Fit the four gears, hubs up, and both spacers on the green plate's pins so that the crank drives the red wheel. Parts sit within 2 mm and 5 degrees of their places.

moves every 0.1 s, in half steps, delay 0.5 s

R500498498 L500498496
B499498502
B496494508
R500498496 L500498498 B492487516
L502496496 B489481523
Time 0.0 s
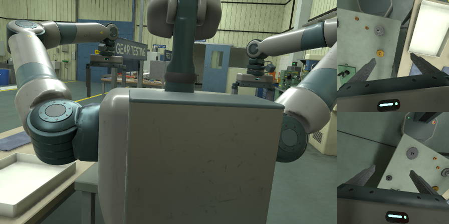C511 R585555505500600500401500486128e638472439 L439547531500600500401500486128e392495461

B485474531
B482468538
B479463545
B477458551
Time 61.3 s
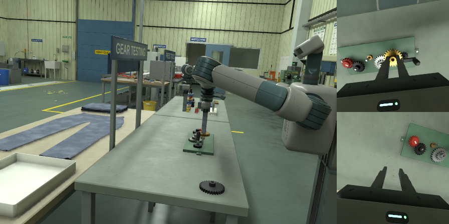C511 R535584683500600500492500400044e619522696 L558598604500600500483500401024e543510523

L502496496
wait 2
L500500496
L500506496
L500514496
L502520496
L502526496
L502530496
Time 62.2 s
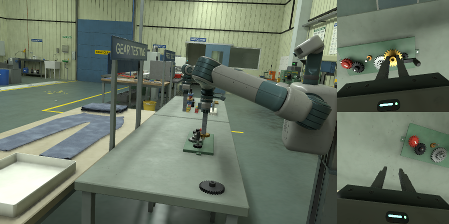C511 R535583683500600500492500400044e619522696 L558599604500600500483500401024e543510523

L502534496
L502536496
L502532496
L502526496
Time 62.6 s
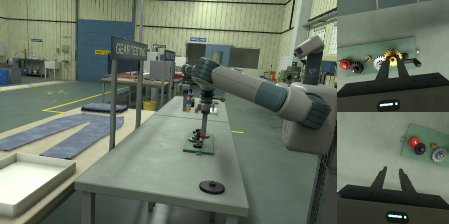C511 R535583683500600500492500400044e619522696 L558601604500600500483500401024e542512523

L502520496
L502516496
L502512496
L502508496
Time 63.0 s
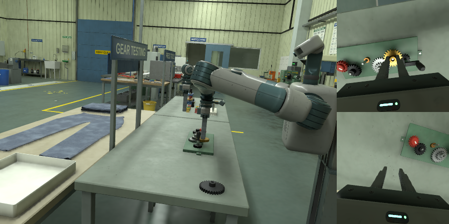C511 R535584683500600500492500400044e619522696 L558606604500600500483500401024e542515524

L502504496
hold
hold
L502498496
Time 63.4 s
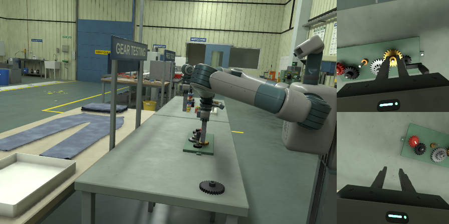C511 R535583683500600500492500400044e619522696 L558611604500600500483500401024e541518524

hold
hold
L502500496500500500520
hold
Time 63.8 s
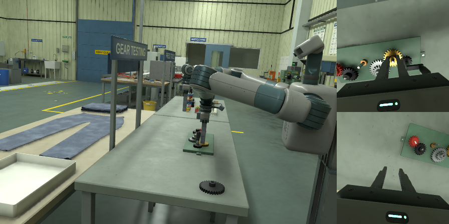C511 R535583683500600500492500400044e619522696 L558612604500600500483500401024e541519525

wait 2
L502486498
L502464498e504480496
L502432496e509456491
L501400492e512442483
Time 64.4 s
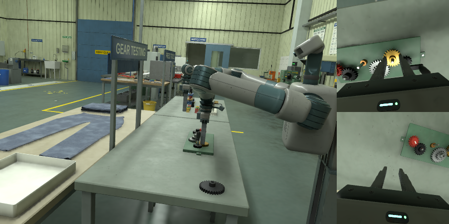C511 R535583683500600500492500400044e619522696 L558612604500600500483500401044e541519525

L502378480e513432468
L500368460
L499378432
L497396404
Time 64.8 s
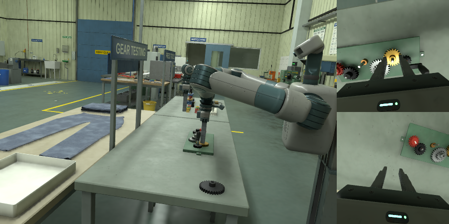C511 R535584683500600500492500400044e619522696 L558608604500600500483500401044e541516524

L497424382
L495450366e502474369
L494474358e503488363
L494492356e505500361
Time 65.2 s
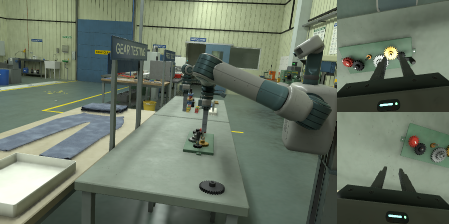C511 R535583683500600500492500400044e619522696 L558591601500600500483500401044e543507520

L496506356e507514360
L495516360e509526364
L495524362e515530366
L495530366e520536369
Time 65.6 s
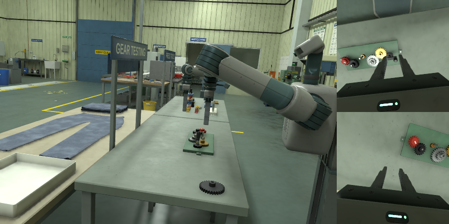C511 R535584683500600500492500400044e619522696 L556579580500600501483500401044e544499496

L497532367e526540370
L496536372e530546374
L496538374e537548375
L496540376e543552379
